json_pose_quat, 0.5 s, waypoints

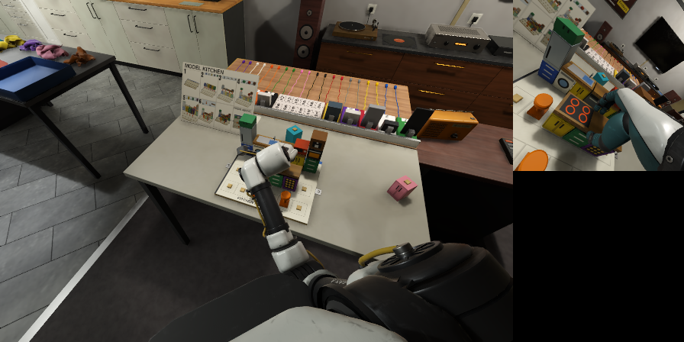R 489 -315 117, 12 -13 -98, 71 -69 18, 42, tips 17 19 124, 23 75 125, 6 78 125, -10 43 56, -22 41 51. Base. Head -24 50. Camera 61 -34 695, 58 -26 -77, -41 -91 0
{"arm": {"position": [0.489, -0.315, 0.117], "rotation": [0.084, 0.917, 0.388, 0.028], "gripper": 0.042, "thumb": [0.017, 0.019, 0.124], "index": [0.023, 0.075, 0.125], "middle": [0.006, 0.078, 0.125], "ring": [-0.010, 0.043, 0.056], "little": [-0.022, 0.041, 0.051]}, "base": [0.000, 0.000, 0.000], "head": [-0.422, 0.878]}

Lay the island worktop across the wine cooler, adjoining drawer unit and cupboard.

{"arm": {"position": [0.489, -0.314, 0.107], "rotation": [0.083, 0.918, 0.388, 0.028], "gripper": 0.028, "thumb": [0.020, 0.048, 0.116], "index": [0.022, 0.060, 0.122], "middle": [0.006, 0.061, 0.120], "little": [-0.021, 0.041, 0.051]}}
